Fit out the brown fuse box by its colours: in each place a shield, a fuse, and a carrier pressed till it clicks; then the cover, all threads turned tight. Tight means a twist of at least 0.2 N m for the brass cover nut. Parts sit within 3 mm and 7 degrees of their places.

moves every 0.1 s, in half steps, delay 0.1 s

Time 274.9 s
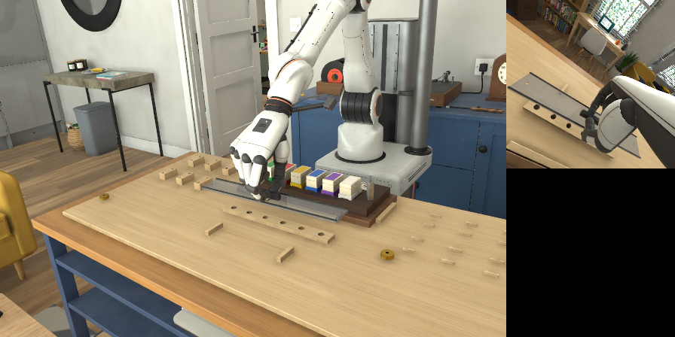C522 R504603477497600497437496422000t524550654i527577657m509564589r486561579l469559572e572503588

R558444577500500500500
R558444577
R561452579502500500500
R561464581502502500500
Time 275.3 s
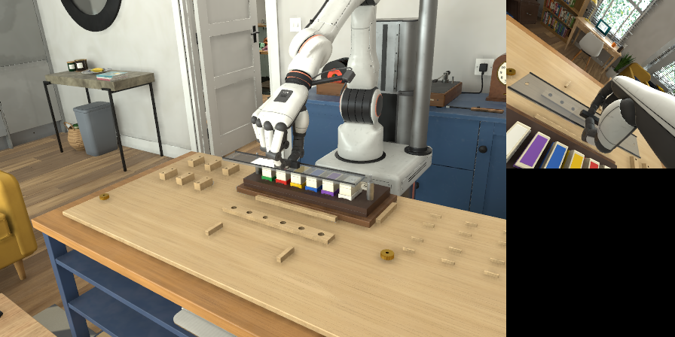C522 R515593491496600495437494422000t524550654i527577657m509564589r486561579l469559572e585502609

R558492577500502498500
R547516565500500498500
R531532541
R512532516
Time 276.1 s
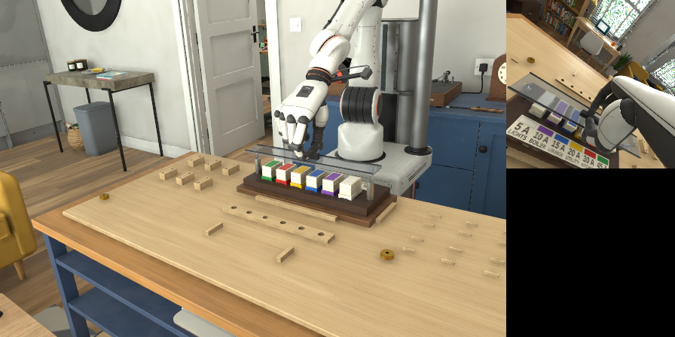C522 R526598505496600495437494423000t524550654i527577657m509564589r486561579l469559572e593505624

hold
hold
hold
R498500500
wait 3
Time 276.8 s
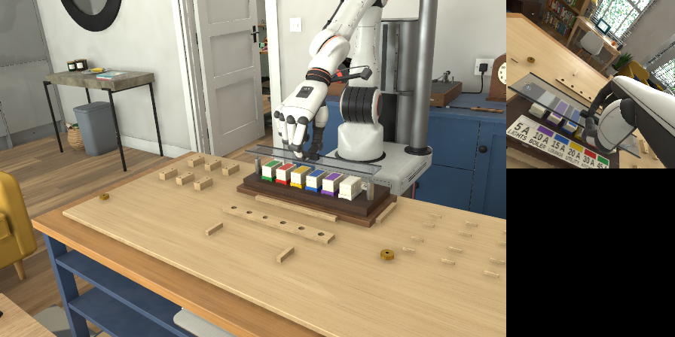C522 R526598505496600495437494423000t524550654i527577657m509564589r486561579l469559572e592505623

R502500500500504502500
R505504497500506502500
R503502496500504502500
hold
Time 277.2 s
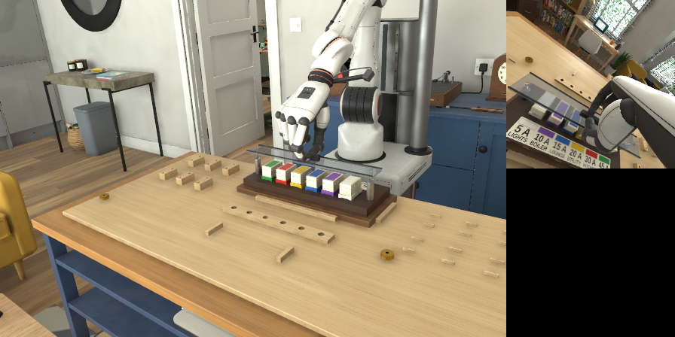C522 R526599504495600495435493425000t524550654i527577657m509564589r486561579l469559572e592505623

R500498502
hold
R500500500
R500506500
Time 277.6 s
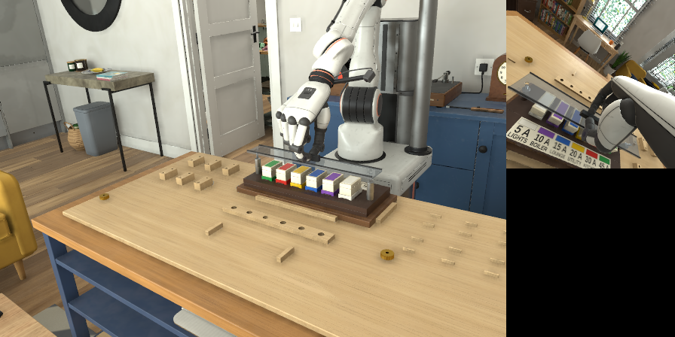C522 R526599504495600495434493425000t524550654i527577657m509564589r486561579l469559572e592505623

R500512500
R500516500
R500514500
hold
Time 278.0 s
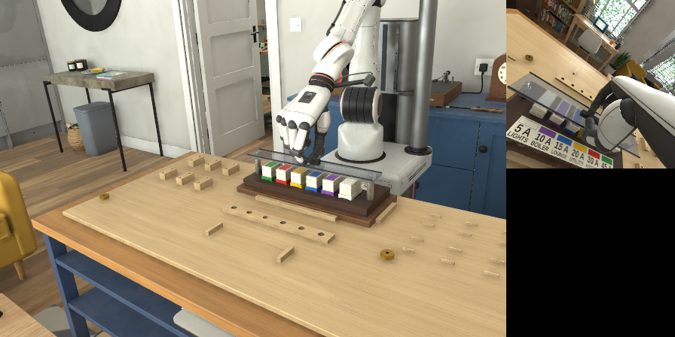C522 R526603504495600495434493425000t524550654i527577657m509564589r486561579l469559572e591504622

hold
hold
R500504502
R500508502
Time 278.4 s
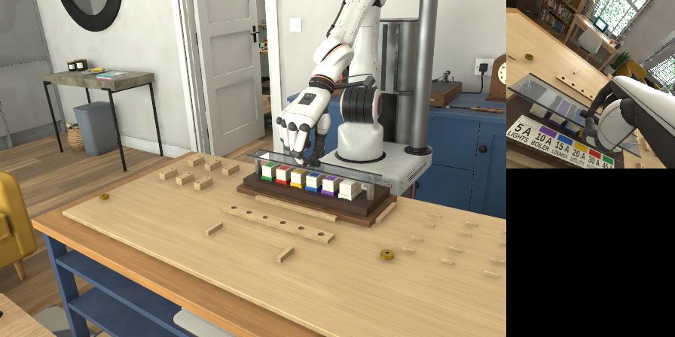C522 R527603504495600495435493425000t524550654i527577657m509564589r486561579l469559572e591504622

R500510500
R500508500
Rt504514494
hold
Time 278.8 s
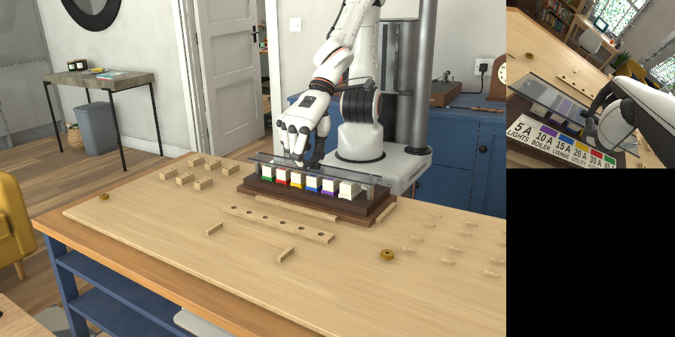C522 R526604504495600495435493425000t524549654i527577657m509564589r486561579l469559572e590504621

hold
Rt502507497i501493496
R500500500t499500500i500499500
R500498500t500499500i500501500
R500496502t500498500i500502500
R500492502t501498500i500502500
R500486502t501497500i500502500
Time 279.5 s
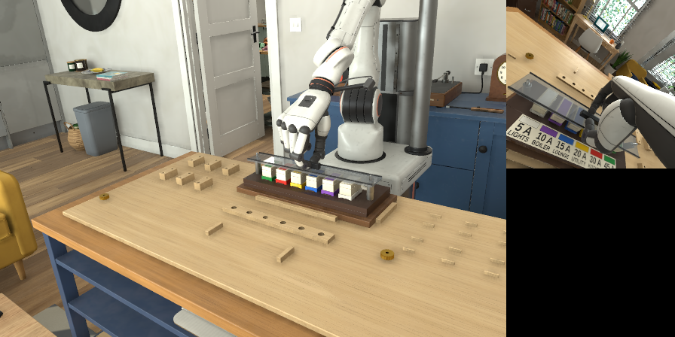C522 R527603504495600495434493425004t524547654i526580657m509564589r486561579l469559572e591504622

R500478500t500493500i499511499m500498506r500498505l501498505
R500474500t500494500m500499508l500498504
R500470502t500498500i499507500m500500508r500498509l501498508
R500470502t500501500i499502500m500500508r500498507l500499505
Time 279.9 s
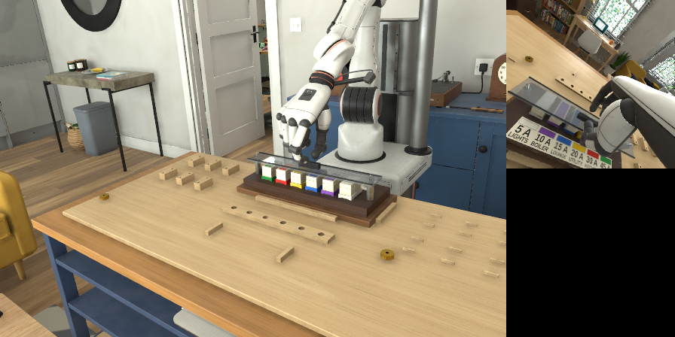C522 R527598504495600495434493425014t524541654i525590656m509563597r486559586l469557577e592505624

R498480502m500499507r500500505l500500503
Rm500499505r500500503l500500502
Rr500500503l501500502
R500500500m499500502l501500502
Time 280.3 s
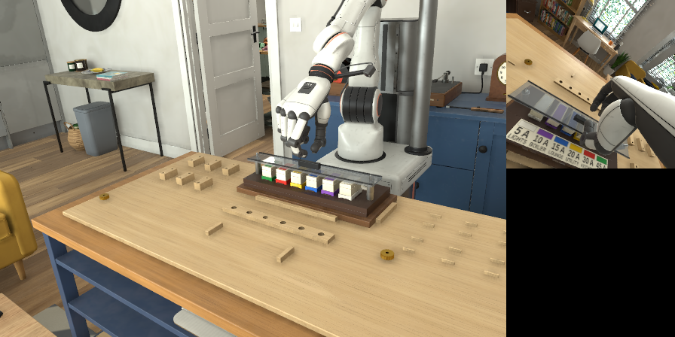C522 R526596504495600495435493425013t524542654i525591656m509562604r486558592l469556582e592505624

R500498498t500497500i500503500r500499502l501500502
R506498485t499494500i499506500m500500501
R513496467t500495500i499505500l500499501
R522494445500498500500l500499501
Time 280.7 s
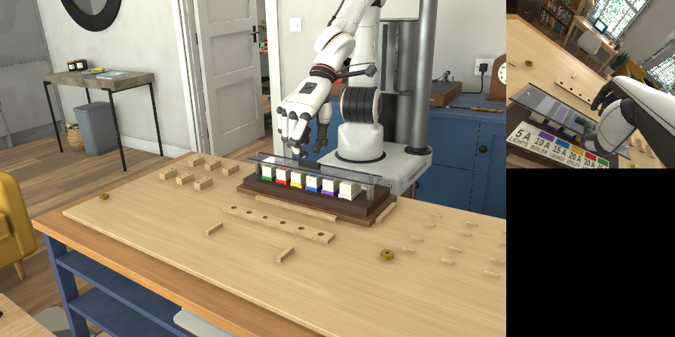C522 R528595501495600495434493425020t524538654i524596656m509562606r486557594l470556584e590504622

R529492423502498498500
R535492410502498498500
R536494404500498498500
R538502406500498498500
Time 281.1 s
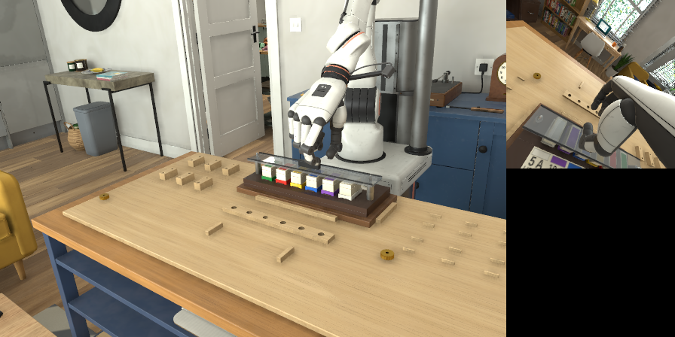C522 R535594482496600497435495424021t524537654i524597656m509562606r486557594l470555584e582502608

R538512404500498498500
R535522408498498498500
R535530408499498496500
R535540412
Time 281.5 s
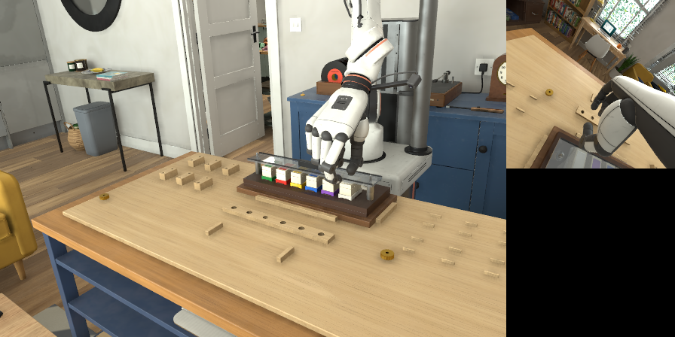C522 R543599461498600499436498423021t524537654i524597656m509562606r486557594l470555584e578503587

R532548418498498498500
R532554420498498498500
R529556423498498498500
R526558433
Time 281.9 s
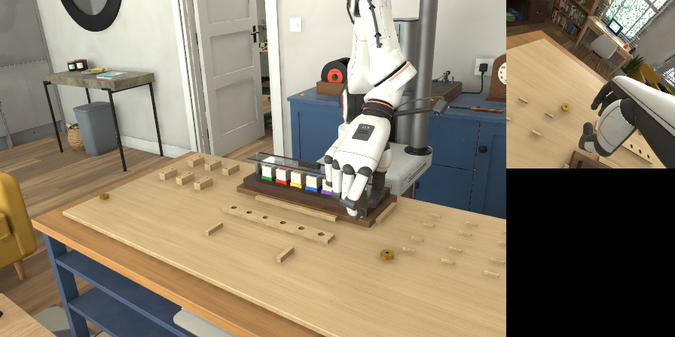C522 R551610443499600501437500422021t524537654i524597656m509562606r486557594l470555584e577508568

R522556443498498500500
R514542460
R507526477
R503510490
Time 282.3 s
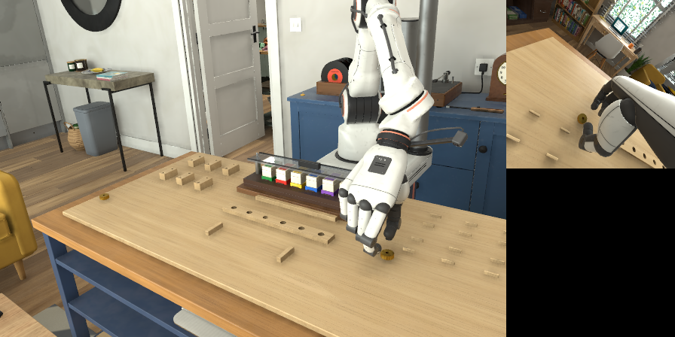C522 R554621433499600501438500422021t524537654i524597656m509562606r486557594l470555584e577514556

R500502500
R499498504498500498500
hold
R498496502
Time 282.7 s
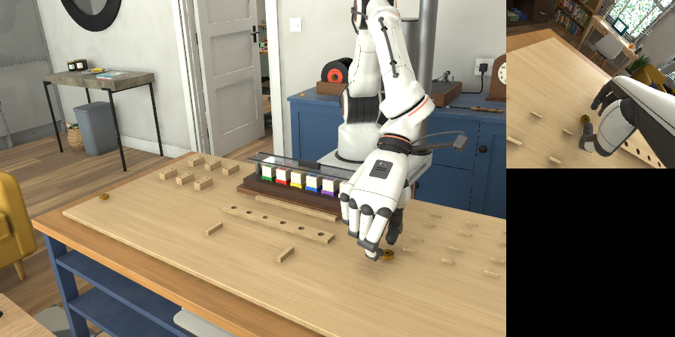C522 R555621433500600500438500422021t524537654i524597656m509562606r486557594l470555584e577514556

hold
R500498502
R505508505
R507520505
R505524505
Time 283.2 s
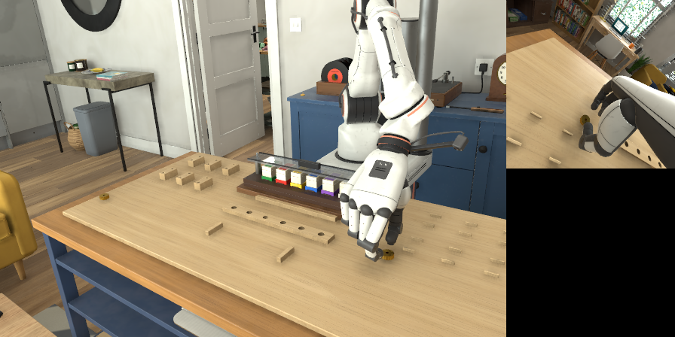C522 R555623433500600500438500422021t524537654i524597656m509562606r486557594l470555584e577515555

R501520504
R499510504
hold
hold
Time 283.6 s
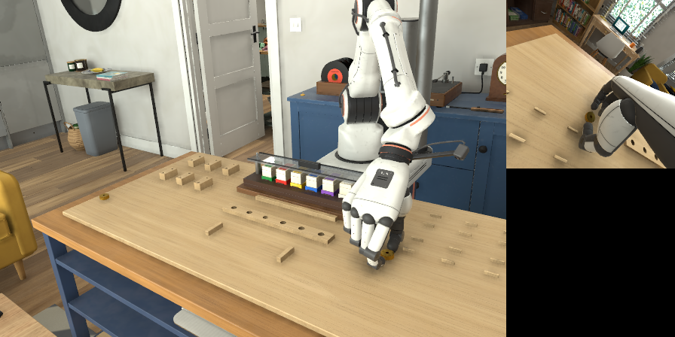C522 R556626433500600500438500422021t524537654i524596656m509562606r486557594l470555584e577515555

R500500502t500505500i500498500
Rt500507500i500495500
hold
Rt500502500i500496500
Ri500496500
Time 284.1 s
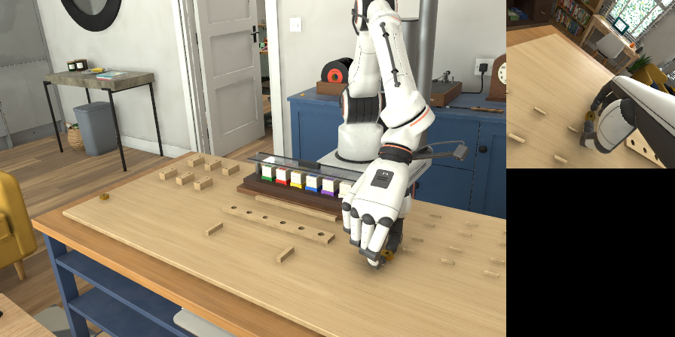C522 R556626433500600500438500422013t524543654i524592656m509562605r486557594l470555584e577515554

Rt500501500i500496500
Rt500502500i500496501
Rt500503500i500496501
Rt500504500i500496501
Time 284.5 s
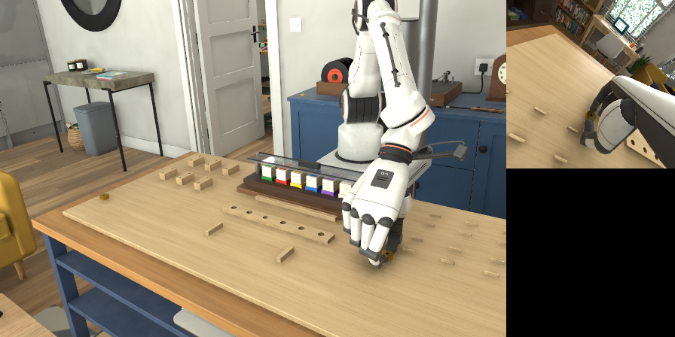C522 R556626433500600500438500422009t524544655i525588656m509562605r486557594l470555584e577515554

Rt500500499i500499500
Rt501501498i501498498m500500498r500501498l501500498
Rt501503498i501496498m500499495r500500496l501501496
Rr500500496
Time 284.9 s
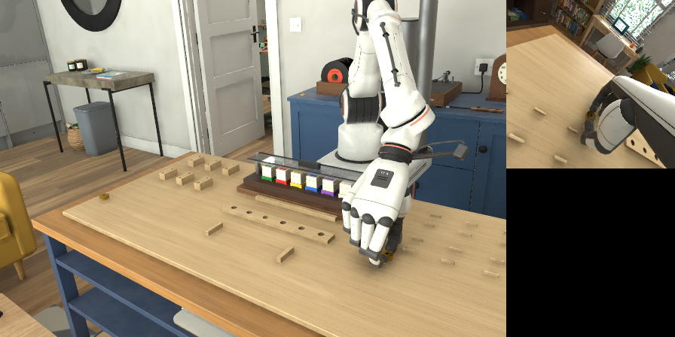C522 R556626433500600500438500422008t525545654i526587656m509561603r486557592l470556582e577515554

Rt500504499m500500495r500500496l501501496
Rm500500495r500500496l501501497
Rm500500496r500500496l501501497
Ri500496499m500500496r500501496l500501497
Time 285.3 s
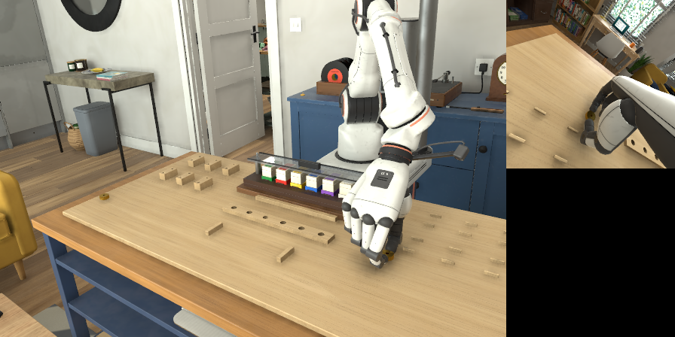C522 R556626433500600500438500422007t524545654i525586656m509561597r486557587l470557578e577515554

Rm500500496r500501496l500500497
R499490504t501504499m500500496r499501496l500501497
R499482504m500501496r499501496l500501497
R500478502
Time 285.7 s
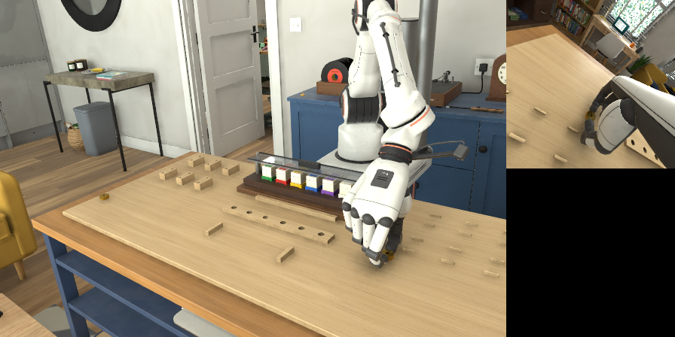C522 R556625433500600500438500422007t524545654i525586656m509561592r486558582l470558574e577515555

R500476502m500502498r500502498l500501498
R499470504
R500460512
R501448535t500504499m500501499r499502499
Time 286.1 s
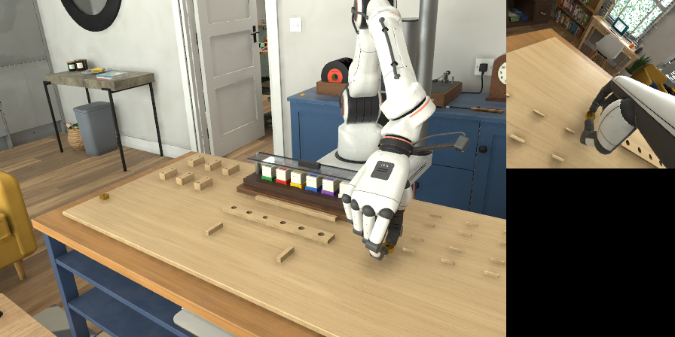C522 R556620433500600500438500422008t525545654i525586656m509563589r486560580l469559572e578513558

R504438559
R505432577
R506432584502498500500
R506432586
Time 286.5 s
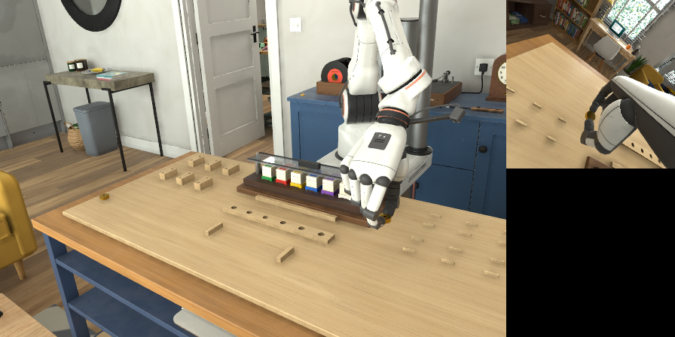C522 R557607446500600499438499422009t524545654i525586656m509564589r485561579l469559572e579505575

R506434588
R505448592
R507464596
R505490594
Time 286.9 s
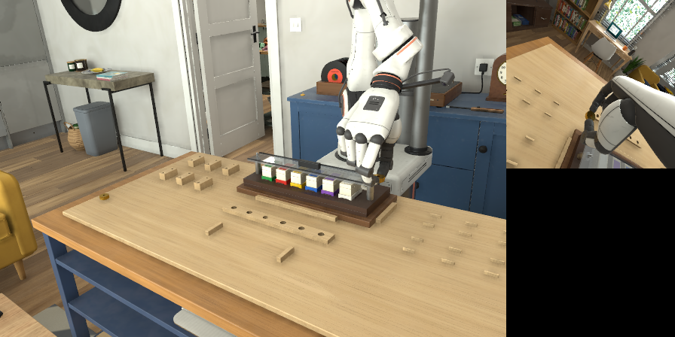C522 R558594468500600499438499421009t524545654i525586656m509564589r485561579l469559572e580501597

R505512581
R503526553
R501530522
R499522506
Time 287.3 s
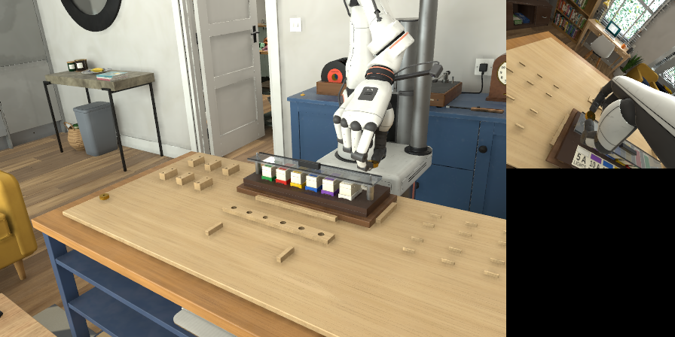C522 R559598480500600500438500421009t524545654i525586656m509564589r485561579l469559572e581501607

hold
hold
hold
R497506504500498500500
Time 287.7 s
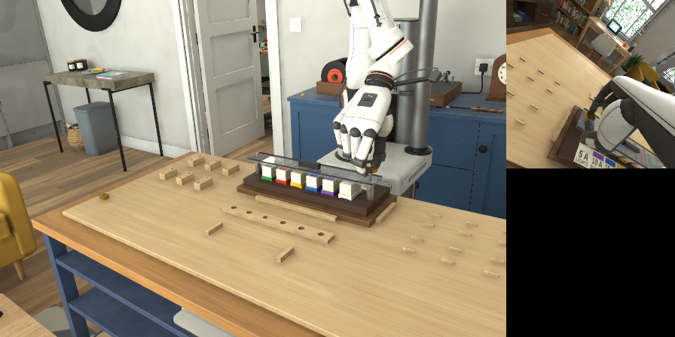C522 R559599480500600500438500421009t524545654i525586656m509564589r485561579l469559572e581501607

R497512506
R497516504
R498514502
hold
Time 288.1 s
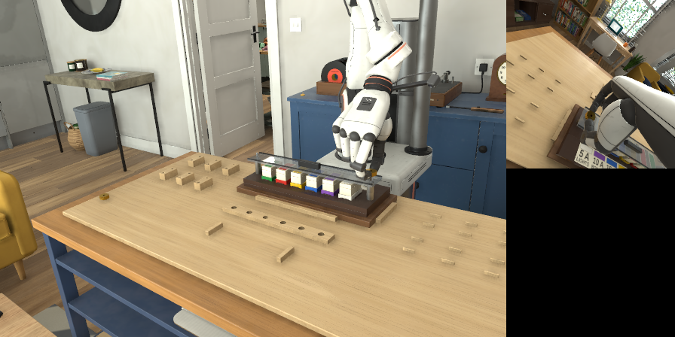C522 R559603480500600501439501421009t524545654i525586656m509564589r485561579l469559572e581501606

hold
R500498502
hold
R500500502t501505499i501495498m500500501l500500501
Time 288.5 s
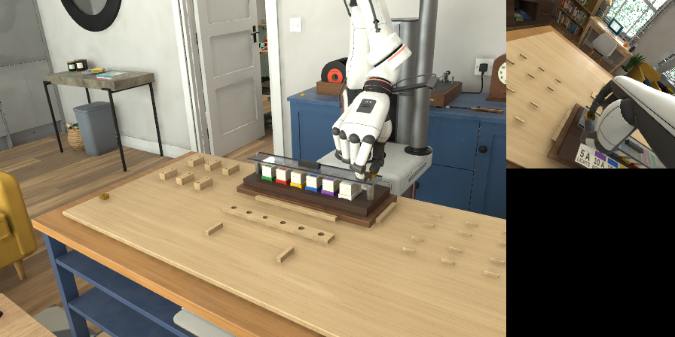C522 R559603480500600500439500421009t524545654i525586656m509564589r485561579l469559572e581501606

R500504502t501507498i501493497
R500508502498506500500
R500506502498532500500i502492497l501500500
R502504502500558500500t501507497
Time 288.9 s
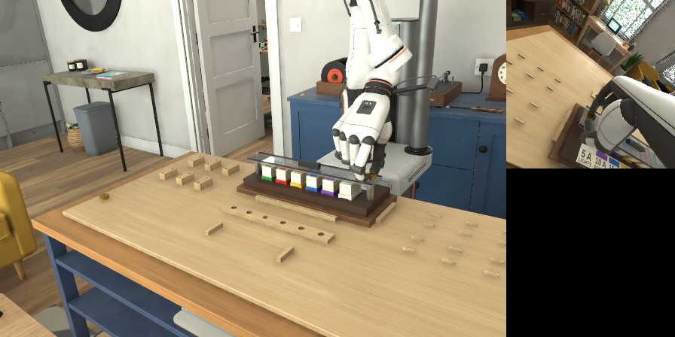C522 R559604480500600499431500427008t524546654i525586656m509564589r485561579l468559572e581501604

R502504502502574500500
R502504502502586500500t501507498
R502504500502596500500
R502502500502600502500
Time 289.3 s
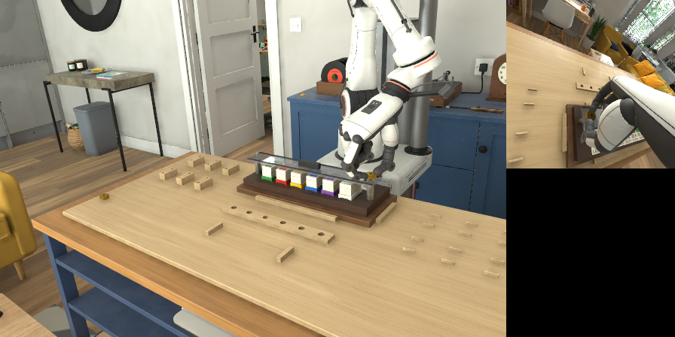C522 R559604480501600499402501482008t523546654i526585656m509564589r485561579l469560572e582502589

R502504502502600500500
R502504502502598500500
R502504500504598499500
R502504500504598499500
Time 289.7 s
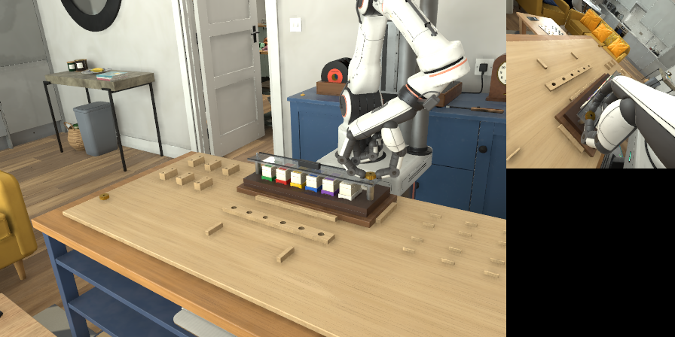C522 R560604480499600499415500553008t523546654i526585656m509564589r485561579l469560572e583509567

R500504500502600498500
R500502500500600498500
R500500500500600498500
R500500500501600496500t503508497i500493497m500500499
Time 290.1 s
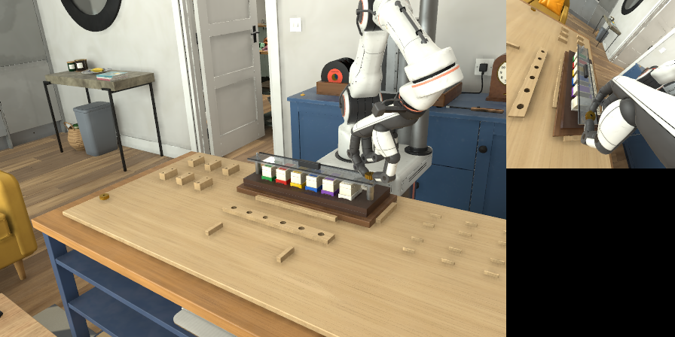C522 R560604480499600499474500597008t523545655i526585656m509564589r485561579l469560572e578517551

R500500500501598496500
R500500500500598498500
R500500502500596498500
R498498502498594498500
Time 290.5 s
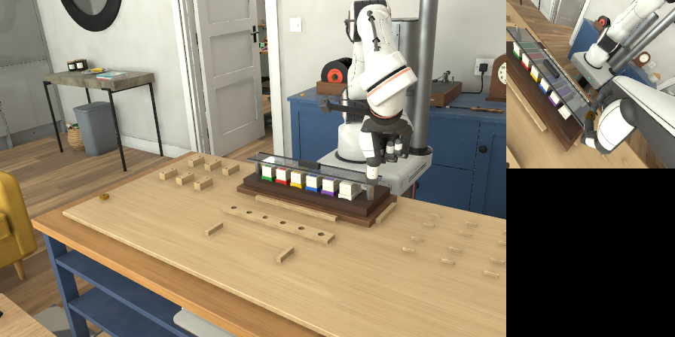C522 R560604480498600501546500589008t525545654i525585656m509564589r485561579l469560572e570521547

R498498502498584498500t501506498i501496498
R497496504496550497500t500502500i500499500
R499494504t500499500i500501500l500500501
R499494504498502498500i500501500l500500501
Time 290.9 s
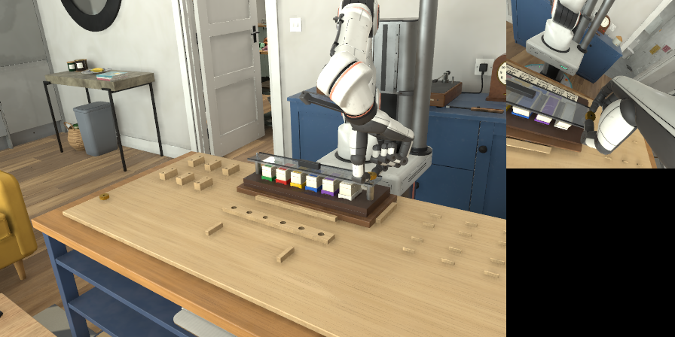C522 R560603479499600501576500565011t524543655i525586656m509564589r485561579l468559572e566519551

Rt501499499i500502499l501500500
Rt501498500i500503500l501500500
Rt501498500
R499498504498500500500
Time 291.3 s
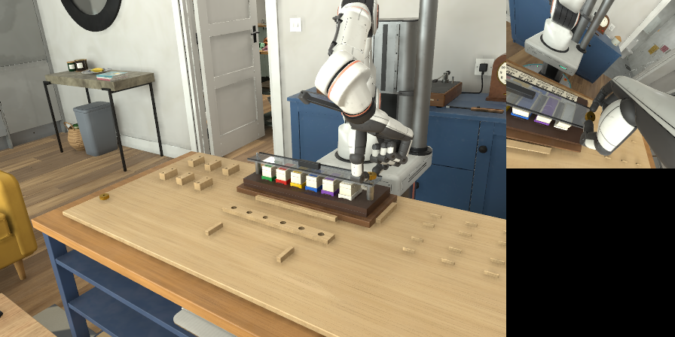C522 R560603479500600501576500564014t525542655i525589656m509564589r485561579l468560572e566519551

Rt500501500i500502500m500498507r501497504l501497504
R502496502i499502500m500497510r500498504l500498504
R502496498m500499512r500497509l501498507
R502496500500478500500m500500508r500500506
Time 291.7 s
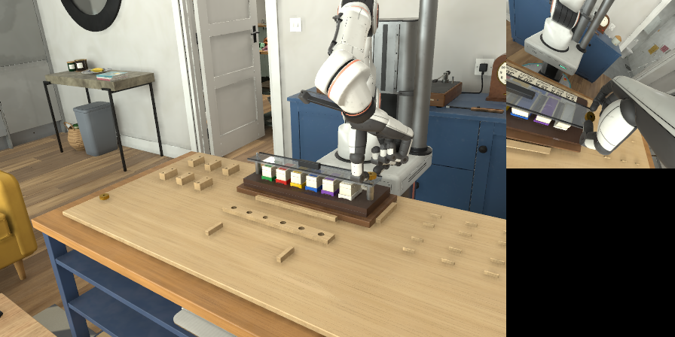C522 R560603479500600500576500564013t525542655i525591656m509561599r486558585l469557577e566519551

R501496504500442500500r500500505l501500504
R501498504500418500500m500500503r500500503l501500502
R502498502500410500500r500500503l501500502
R501498504502406502500r500500503l500500502
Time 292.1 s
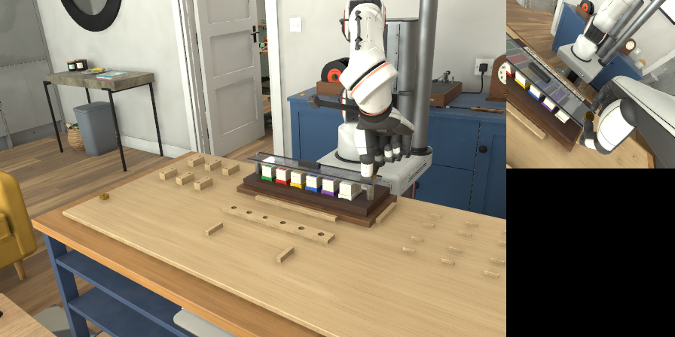C522 R560603479501600499532501595013t525543655i524591656m509562604r486558591l469556582e571521547

R501496506502400502500m500500501r500499502l500500502
R499496506502394502500r500499502
R497498506501392504500l501499501
R497498504501390504500l501499501
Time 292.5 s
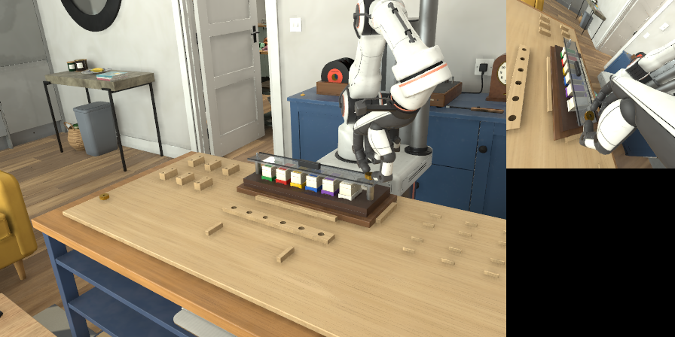C522 R560603480501600500456501590012t525543655i524591656m509561605r486557594l469556584e580516554

R499496504500388502500
R497496504500390502500
R497496504500392502500
R498496502500390502500
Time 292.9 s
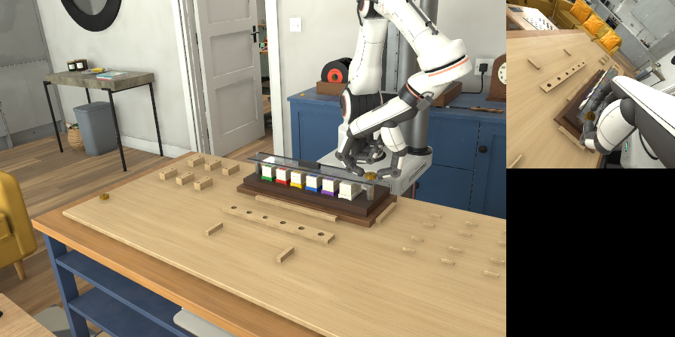C522 R560603480501600501404501528012t525543655i524591656m509561605r486557594l470555585e583506573

R500496502498394502500
R500498502498396500500
R498498502498406500500
R498498502496418499500
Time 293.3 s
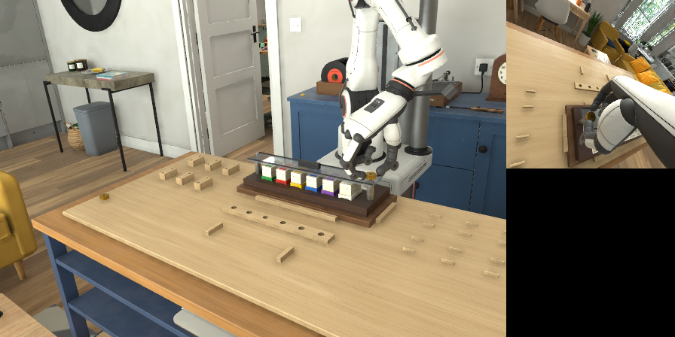C522 R559603480500600502412501453012t525543655i524591656m509561605r486557594l470555585e581502595

R500498502496424499500
R500496502496446499500
R498496502496478499500
hold
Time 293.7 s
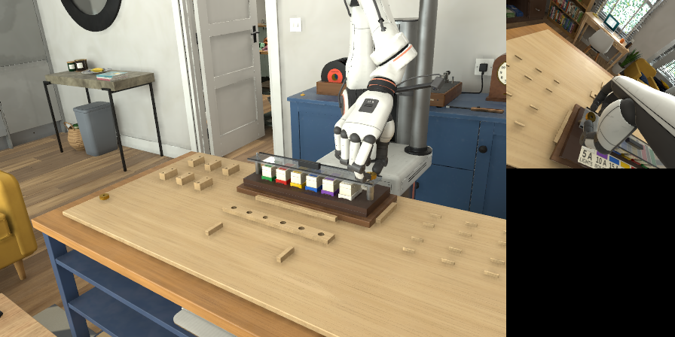C522 R559602479500600501436500423012t525543655i524591656m509561605r486557594l470555585e581501605

hold
R495500503
R493502505
R495502503
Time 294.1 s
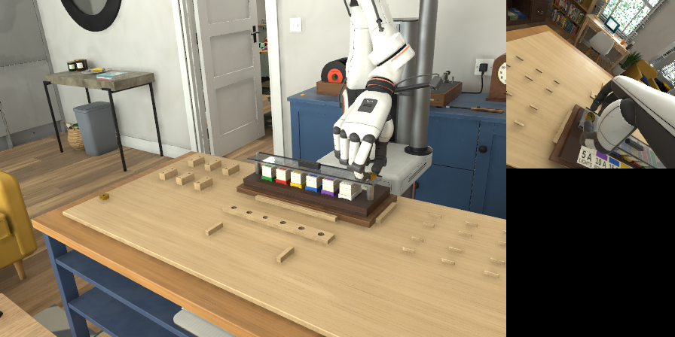C522 R559603480500600500436500423012t525543655i524591656m509561605r486557594l470555585e581501605

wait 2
Rt499502500i500498500
Rt500505500i501495501
Rt500499500
Rt500499500i500495500
